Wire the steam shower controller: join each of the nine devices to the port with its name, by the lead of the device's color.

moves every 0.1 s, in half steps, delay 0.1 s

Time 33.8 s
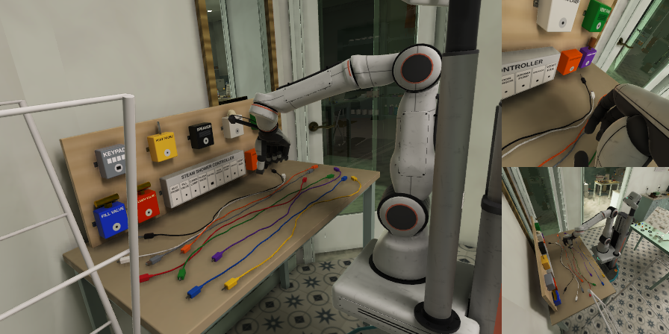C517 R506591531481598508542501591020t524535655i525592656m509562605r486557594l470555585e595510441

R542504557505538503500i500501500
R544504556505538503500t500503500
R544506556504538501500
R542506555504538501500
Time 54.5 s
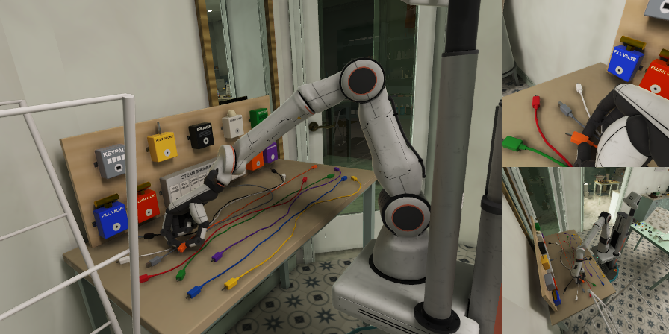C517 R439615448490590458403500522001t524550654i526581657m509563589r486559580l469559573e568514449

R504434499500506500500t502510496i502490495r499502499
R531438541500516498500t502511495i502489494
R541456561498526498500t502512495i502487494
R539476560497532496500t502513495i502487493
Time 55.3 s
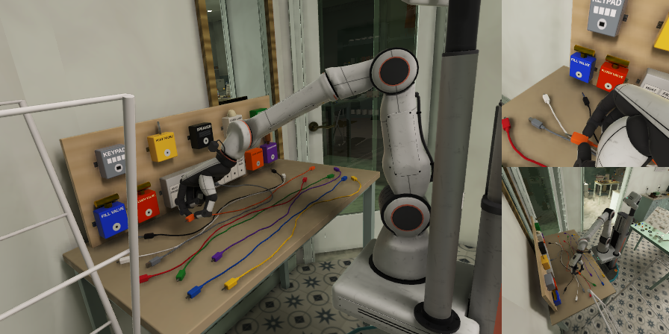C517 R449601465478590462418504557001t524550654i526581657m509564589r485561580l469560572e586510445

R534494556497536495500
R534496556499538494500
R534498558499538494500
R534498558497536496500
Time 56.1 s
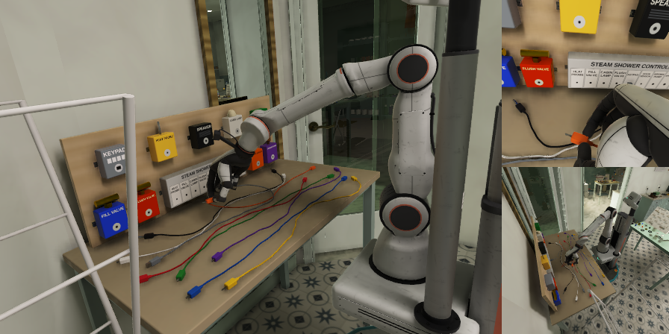C517 R462600490464589472461513591001t524550654i526581657m509564589r485561580l469560572e594510442

R530504559495538497500
R528504560495538497500
R528506560498538498500
R528506560498538498500
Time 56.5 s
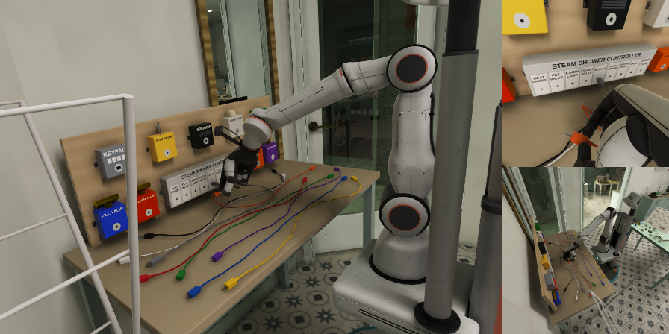C517 R467601503457588480488516598001t524550654i526581657m509564589r485561580l469560572e593510442

R528508558496536499500
R526508558496538499500
R524508558496538499500
R520508559496538499500
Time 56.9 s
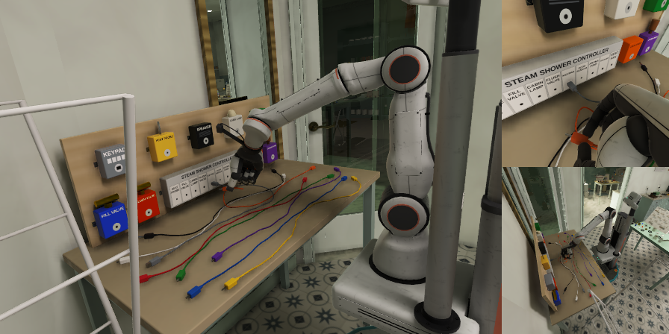C517 R473602516453588489515520597001t524550654i526581657m509564589r485561580l469560572e590510444

R521510561496538499500
R518512560496538501500
R514512560496538501500
R509514564496536501500
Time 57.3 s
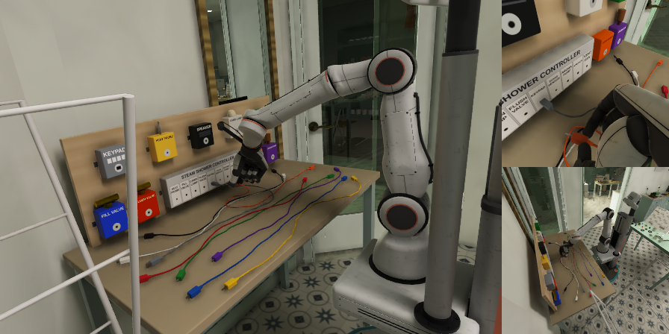C517 R476604530450587500541524588001t524550654i526581657m509564589r485561580l469560572e583511448

R500518569496534501500
R490520573498530500500
R479518559500518500500
R476512542
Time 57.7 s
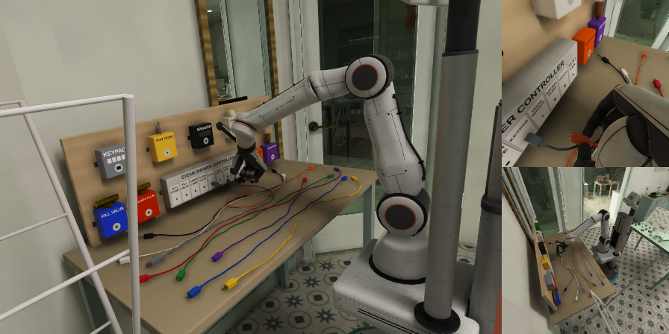C517 R474608544451587507558526577001t524550654i526581657m509564589r485561580l469560572e572514456

R486506521
hold
Rt502512495i502488494
R502498498t502507497i502492496r500501499
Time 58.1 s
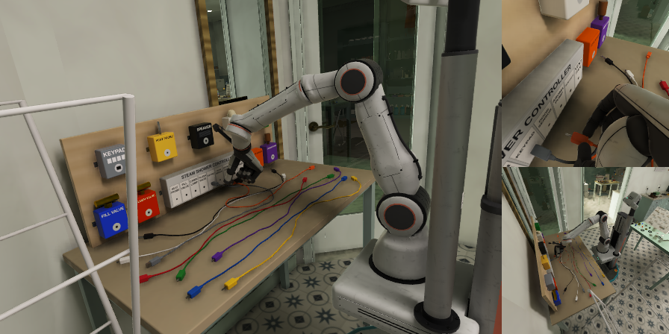C517 R472609547451587508558526577001t524550654i526581657m509564589r485561580l469560572e569515458

Rt501505498i501494497m500501499
hold
R500498498
Rt501506498
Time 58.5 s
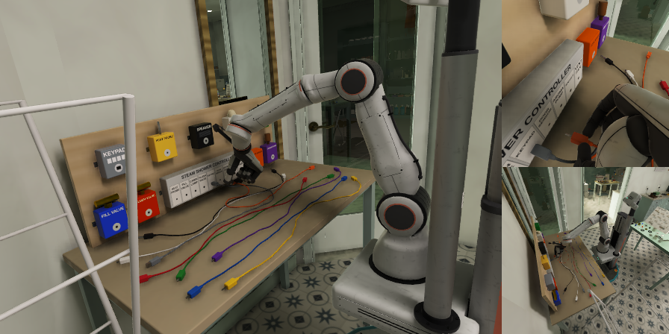C517 R472609547451587508558526577002t524549654i526581657m509565588r486562579l469560572e569515458

hold
hold
R492498510500506502500
R483496518500510502500
R477498519500512500500
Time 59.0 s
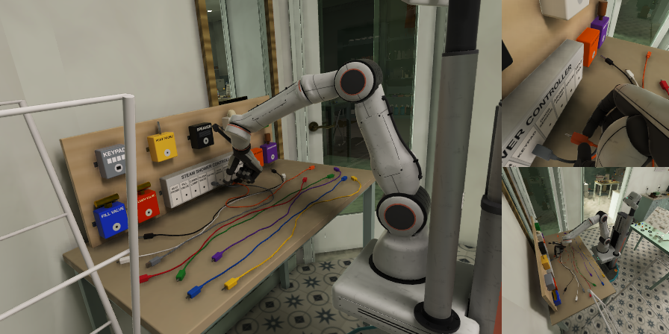C517 R470609549450586510560526576002t524549654i526581657m509565588r486562579l469560572e566516460

R479498518500510500500t501507497i501493496m500499501
R485498515500508500500t502509497i502491496
R488498513t502510496i502490495
R490496510t502509497i502491496
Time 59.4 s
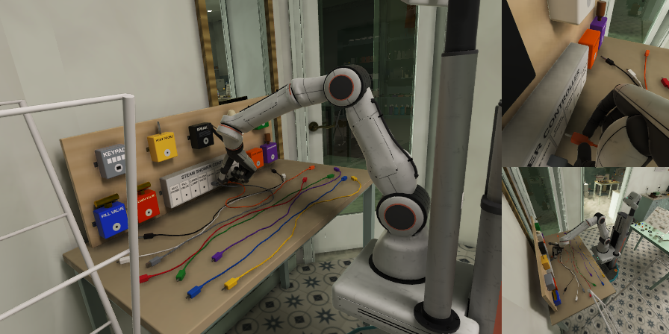C517 R466609552452587513565526571002t524549654i526581657m509564589r486562579l469560572e561518463

R491498508t501506498i501494497
R495498505
R498498502
Rt502507497i501492496
